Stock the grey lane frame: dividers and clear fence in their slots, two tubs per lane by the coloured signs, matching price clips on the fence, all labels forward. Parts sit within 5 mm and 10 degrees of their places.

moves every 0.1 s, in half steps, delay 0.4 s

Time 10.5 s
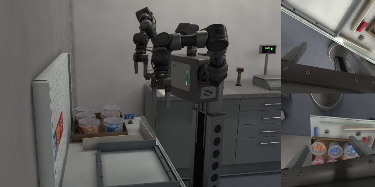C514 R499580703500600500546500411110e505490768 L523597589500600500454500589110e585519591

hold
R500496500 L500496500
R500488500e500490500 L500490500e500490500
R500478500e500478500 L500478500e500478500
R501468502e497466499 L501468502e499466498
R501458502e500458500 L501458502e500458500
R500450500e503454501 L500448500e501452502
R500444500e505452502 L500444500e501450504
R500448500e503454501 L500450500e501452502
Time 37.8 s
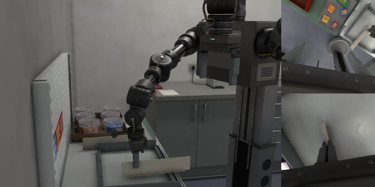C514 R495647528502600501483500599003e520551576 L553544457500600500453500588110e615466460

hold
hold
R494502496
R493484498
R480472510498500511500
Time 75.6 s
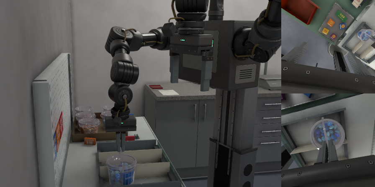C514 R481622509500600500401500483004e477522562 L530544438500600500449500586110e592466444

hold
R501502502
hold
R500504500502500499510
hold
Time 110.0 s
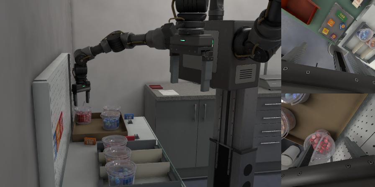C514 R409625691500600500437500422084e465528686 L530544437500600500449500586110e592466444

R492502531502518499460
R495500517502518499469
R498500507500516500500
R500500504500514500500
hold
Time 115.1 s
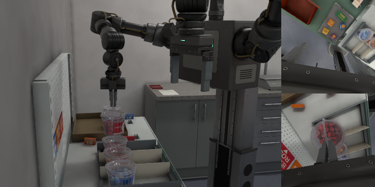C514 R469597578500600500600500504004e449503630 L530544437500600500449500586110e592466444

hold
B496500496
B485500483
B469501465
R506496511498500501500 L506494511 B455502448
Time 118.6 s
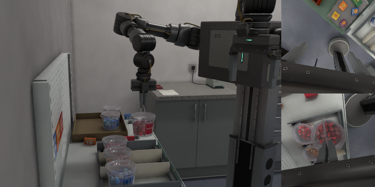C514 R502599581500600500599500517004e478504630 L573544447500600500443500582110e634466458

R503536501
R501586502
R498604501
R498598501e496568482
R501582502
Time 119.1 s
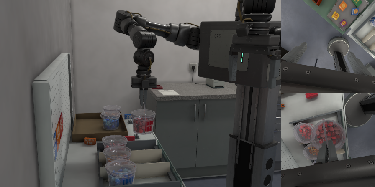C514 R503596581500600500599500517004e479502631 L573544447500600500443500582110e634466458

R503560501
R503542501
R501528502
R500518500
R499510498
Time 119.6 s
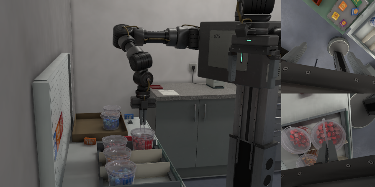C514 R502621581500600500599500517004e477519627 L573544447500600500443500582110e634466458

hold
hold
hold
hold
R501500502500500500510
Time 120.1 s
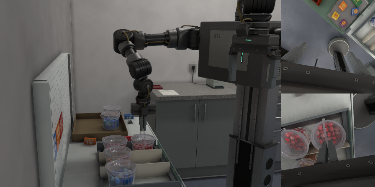C514 R502627581500600500599500517004e477525626 L573544447500600500443500582110e634466458

hold
hold
hold
R490498497
R471496491
R452494486
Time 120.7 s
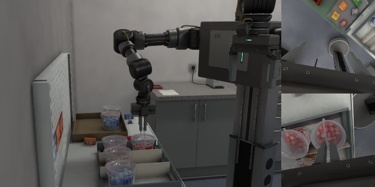C514 R502627581500600499599500517014e477525627 L573544447500600500443500582110e634466458

R442496487
R443504491
R453518494
R466528495e502510493
R475532496
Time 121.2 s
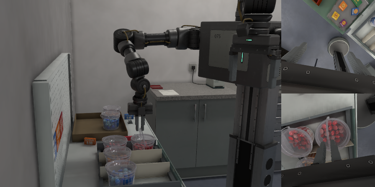C514 R497626580500600500599500517014e477525627 L573544447500600500443500582110e634466458

R482530496
R490526497
R496516500
R498508501
hold
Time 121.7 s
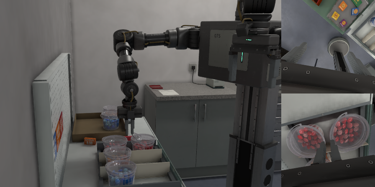C514 R486631578500600500599500517014e477526627 L573544447500600500443500582110e634466458

hold
hold
R498482507
R494464519500498500500
R485460550500496500500
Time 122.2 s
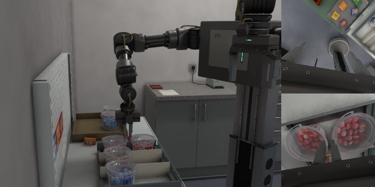C514 R485635578500600500599500517014e477529627 L573544447500600500443500582110e634466458

R477468583502494499540
R470478603500494500540
R468486610500492500540e503478606
R467492612500492500540e509492610
R468494610502494499540e519504610
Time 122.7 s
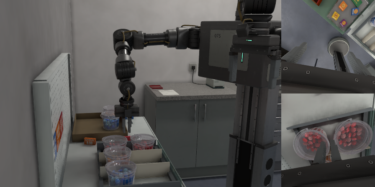C514 R483629584500600500598500519014e476525632 L573544446500600500443500582110e634466458

R468498610502494499540
R467498612500494500540
R468500610500494500540
R469500612500494500540
R468502610500494500535e542508585
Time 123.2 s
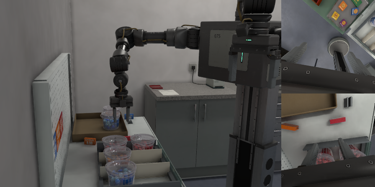C514 R474626613500600500597500525054e478522660 L573544447500600500443500582110e634466458

R466502611500494500500
R469504605
R469506601503496501500
R476508584503494501500
R480508567
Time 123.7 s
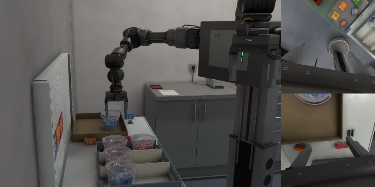C514 R466626641500600500595500530101e487523686 L573544447500600500443500582110e634466458

R487508545500498500500
R491510529500498500500
hold
R499502503
hold
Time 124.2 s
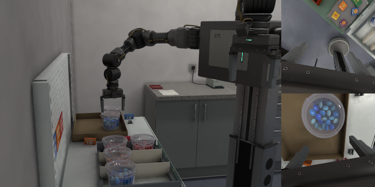C514 R459628664500600500594500534110e495524698 L573544447500600500443500582110e634466458

hold
R500526500
R500552500
R500564500
R500554500
R503538503
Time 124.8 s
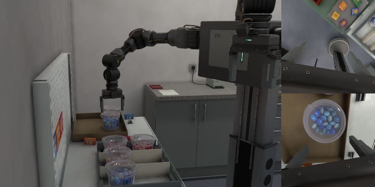C514 R458629666500600500594500535110e496525699 L573544447500600500443500582110e634466458

R507522506
R507506506
R505494507
R504480505
R504470505
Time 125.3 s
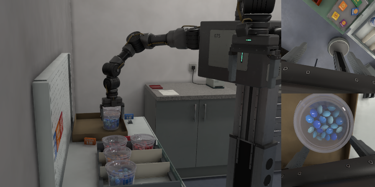C514 R458642666500600500594499535110e493530694 L573544447500600500443500582110e634466458

R504464505
R507462508500498500500
R510460515500490500500
R513462525500482500500
R516464532500476500500
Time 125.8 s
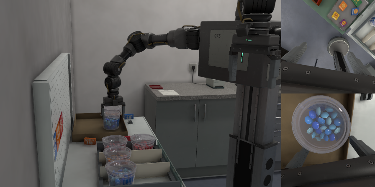C514 R459639668500600500594500535110e495529697 L573544447500600500443500582110e634466458

R518464538500474500500
R522468543500472500500
R522474541500472500460
R509486524500474500460
R493496505500474500460
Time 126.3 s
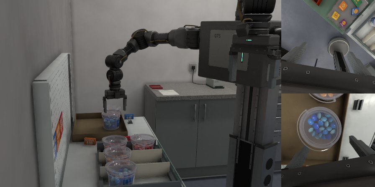C514 R462630673500600500589500545110e501525705 L573544447500600500443500582110e634466458

R472504489500476500460
R458506484502480499460
R452506486502484499460
R455506493500488500460
R472504500500494500460
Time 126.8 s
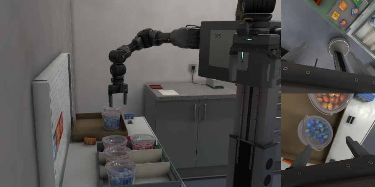C514 R465624680499600500576501565086e508524712 L574544447500600500443500582110e634466458

R489502504500500500472
hold
hold
hold
hold
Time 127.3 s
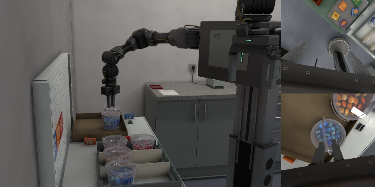C514 R455626678500600500566500575014e500525704 L573544447500600500443500582110e634466458

R500480500
R501456497500502500500
R508430480500506500500
R517414460500510500500
R524414433500514500500
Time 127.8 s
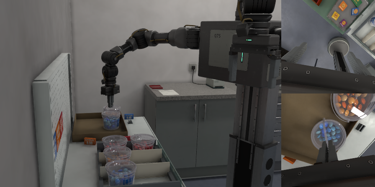C514 R455626678500600500567500574004e500525704 L573544447500600500443500582110e634466458

R530428414500514500500
R534444402500514500500
R535454398500512500500e466472461 Le501500502
R538466394499512498500e461460446
R540470394499512498500e457454437
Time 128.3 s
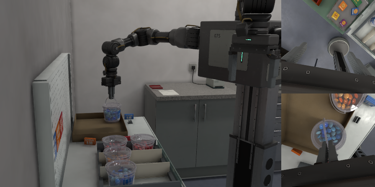C514 R457609671500600500572500570004e502521706 L573544447500600500443500582110e634466458

R541476391500512500500
R540480389500512500500e455464425
R540486389500512500500e457460412
R539486392500510500500e460464410
R539488392500510500500e464474402
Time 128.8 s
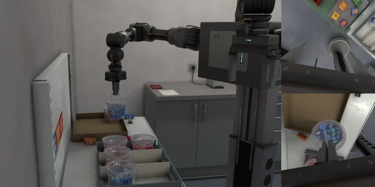C514 R466599645500600500579500561004e494514695 L573544447500600500443500582110e634466458

R541492391499510498500e467480395
R541494391499510498500e473484393
R539496392498510501500e479488392
R538496390498510501500e485492386
R539498392500510500500e491494388
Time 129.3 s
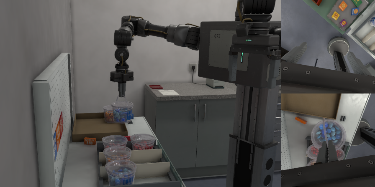C514 R476595617499600501585500552004e483505673 L573544447500600500443500582110e634466458

R539498392500510500500e498498386
R541500391500510500500e505496387
R541500391498510501500e512500389
R540502394498510501500e519504391
R540502394500512500500e524508393
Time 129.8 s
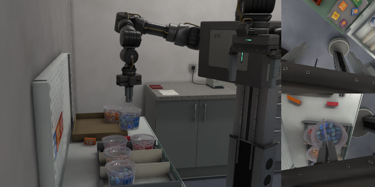C514 R486595588500600500590500544004e478503643 L573544447500600500443500582110e634466458

R540504394500512500500e533508392
R538506394500510500500e542494395
R539508392498510501500e549494397
R539510392498510501500e554504399
R540514394498512501500e556518404
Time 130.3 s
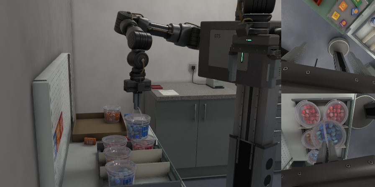C514 R497596560500600501594500535004e482503614 L573544447500600500443500582110e634466458

R536522397498512501500e561528407
R536532401500512500500e565538412
R528546421500512500500e558548427
R518556446498510501500e545556449
R509562473
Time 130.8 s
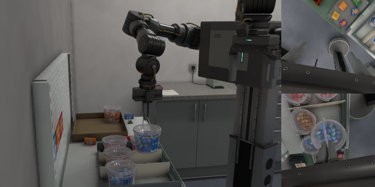C514 R507599532500600500597500526004e495505587 L573544447500600500443500582110e634466458

R500562496
R498562505
R498558505
R501546502
R500534500
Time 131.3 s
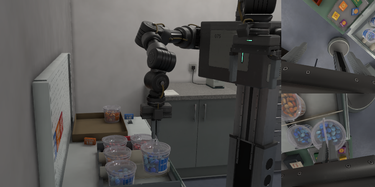C514 R514611513500600500599500517004e508517570 L573544446500600500443500582110e634466458

R500520500
R501512502
hold
hold
hold
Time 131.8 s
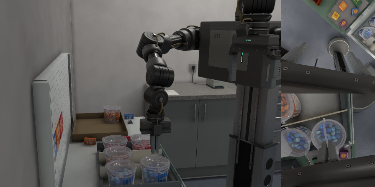C514 R513625514500600500599500517004e509528569 L573544447500600500443500582110e634466458

hold
R500502500500500500510
hold
R501502502500500500500
hold
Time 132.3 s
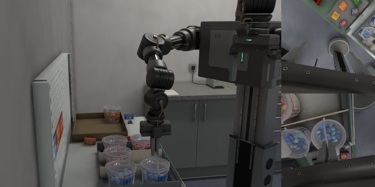C514 R513627514500600500598500517004e510529569 L573544447500600500443500582110e634466458

R496500500
R479496495
R462494490
R449496489
R443500489
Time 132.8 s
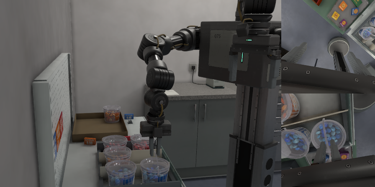C514 R513627514500600500599500517014e510529568 L573544447500600500443500582110e634466458

R450512491
R461522493
R473532495
R480532497
R489528498
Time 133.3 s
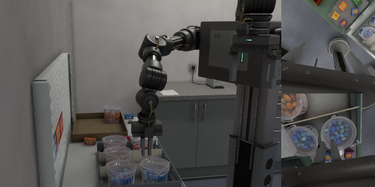C514 R504627512500600500599500517014e512530567 L573544447500600500443500582110e634466458

R491520499
R496512500
R498504501
hold
hold
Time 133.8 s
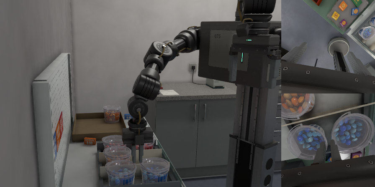C514 R496633511500600500598500517014e518538564 L573544447500600500443500582110e634466458

R498484511
R495470525
R485466557e412446561
R481476588e399448584
R475480610
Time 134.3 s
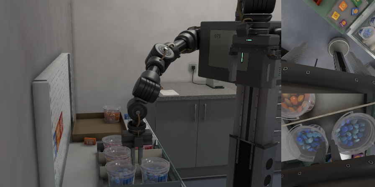C514 R496635511500600500598500517014e519540563 L573544447500600500443500582110e634466458

R475486616499500498540
R475490616502500499540
R477492615502500499540
R478494613502500499540e450478602
R477496615501500497540
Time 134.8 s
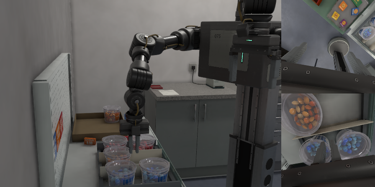C514 R492629527499600500598501517014e498528580 L573544447500600500443500582110e634466458

R475496618502500499540
R475498616500502500539
R475498616
R475498616e483486609
R476498613
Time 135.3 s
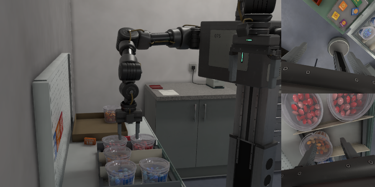C514 R486626557500600500598500517071e482523608 L573544447500600500443500582110e634466458

R476500613e496506615
R476500613e503512618
R475500616e511506615
R475500618
R475500616e526508612
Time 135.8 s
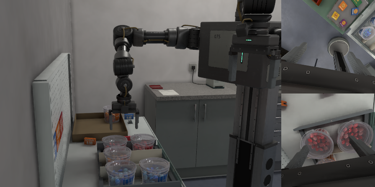C514 R479626587500600500599500516110e476520636 L573544447500600500443500582110e634466458

R476500613e531510606
R477500615
R474500614
R474502614
R476502613
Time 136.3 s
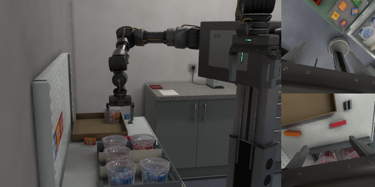C514 R473626617500600500599500517110e480522667 L573544447500600500443500582110e634466458

R477502615
R477502615
R475502616
R475502612
R474502614
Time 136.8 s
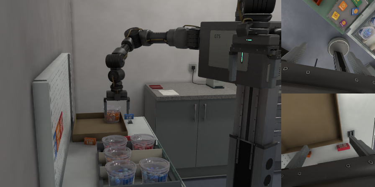C514 R466626646500600500599500517110e491523691 L573544447500600500443500582110e634466458

R476504609
R479504604
R480506589
R483506570
R488508549502502499500
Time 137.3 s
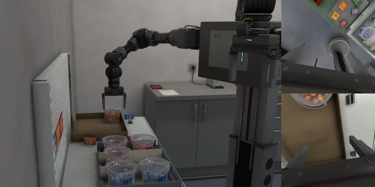C514 R460627676500600500599500517110e502525706 L573544447500600500443500582110e634466458

R495506532
R497504514
hold
hold
hold
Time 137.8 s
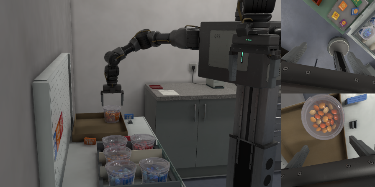C514 R455628697500600500599500516110e505526709 L573544447500600500443500582110e634466458

R499526498
R499552498
R500562500
R500554500
R503538503
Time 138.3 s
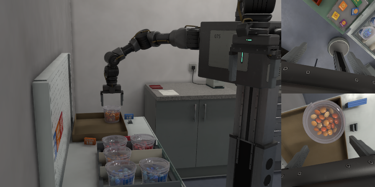C514 R455629699500600500599500516110e505526709 L573544447500600500443500582110e634466458

R506520504
R507504506
R507492506
R506480504
R506472504
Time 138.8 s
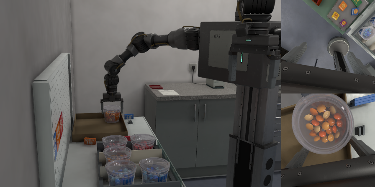C514 R455643699501600500599499516110e500530704 L573544447500600500443500582110e634466458

R505464502
R508462505500498500500
R512460510500492500500
R519462516500488500500
R525464521500484500500
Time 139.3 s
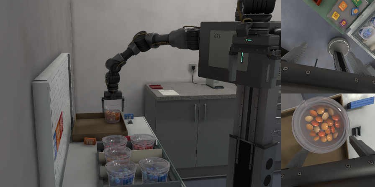C514 R456639701500600500599500516110e503529706 L573544447500600500443500582110e634466458

R531466525500482500500
R534470528500482500500
R533476526500482500460
R514486516500482500460
R493494505500482500460
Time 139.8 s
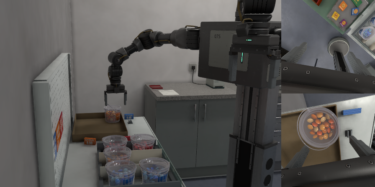C514 R461629704500600501597500525110e510526714 L573544447500600500443500582110e634466458

R468502501499482498460
R452506503499486498460
R446506509500490500460
R452506514501492502460
R471502513501496502460
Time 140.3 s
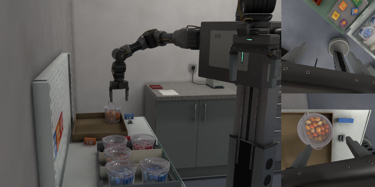C514 R464624709499600500591500541086e517525719 L574544447500600500443500582110e634466458

R489500510500500500465
R498500505500500500500
hold
R500500500
hold
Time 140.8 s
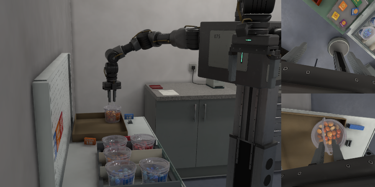C514 R453626711500600500588500547014e508526711 L573544447500600500443500582110e634466458

hold
hold
hold
hold
hold
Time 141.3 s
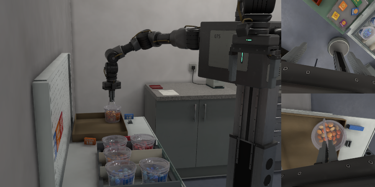C514 R453626712500600500588500548004e507526711 L573544447500600500443500582110e634466458

Re502504499
Re502506499
Re501510502
hold
Re504506500
hold
Re502504499
Re500508500
